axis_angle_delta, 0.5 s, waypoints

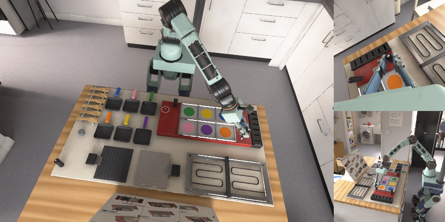R 552 413 117, 16 62 -77, 97 -25 0, 20. Base. Camera 1036 79 892, -57 -5 -82, -13 99 4

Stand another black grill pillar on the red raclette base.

position: -0.1 0.2 -0.3; rotation: 0.17 -0.91 0.37 0.4; gripper: 1.1
base: 0.0 0.0 0.0
